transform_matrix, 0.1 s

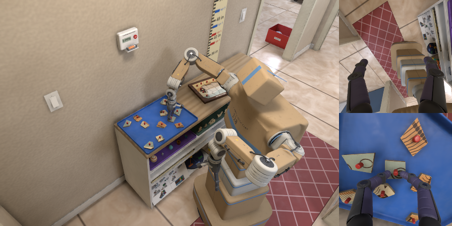R 376 -435 35, 0 0 -100, 64 76 0, 20, tips 0 -19 146, 0 18 147. L 369 162 182, 1 0 -100, 0 -100 0, 126, tips 0 75 146, 0 -74 147. Base. Camera 787 724 1286, -23 -67 -70, -95 31 1
right matrix: -0.765 0.645 0.000 0.376 0.645 0.765 -0.004 -0.435 -0.003 -0.003 -1.000 0.035; gripper: 0.020; thumb: 0.000 -0.019 0.146; index: 0.000 0.018 0.147
left matrix: 1.000 -0.002 0.007 0.369 -0.002 -1.000 -0.002 0.162 0.007 0.002 -1.000 0.182; gripper: 0.126; thumb: 0.000 0.075 0.146; index: 0.000 -0.074 0.147
base: 0.000 0.000 0.000

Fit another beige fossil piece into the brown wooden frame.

right matrix: -0.763 0.647 0.002 0.376 0.647 0.763 -0.004 -0.435 -0.004 -0.002 -1.000 0.031; gripper: 0.011; thumb: 0.000 -0.015 0.146; index: 0.000 0.013 0.147
left matrix: 1.000 -0.002 0.005 0.368 -0.002 -1.000 -0.002 0.162 0.005 0.002 -1.000 0.182
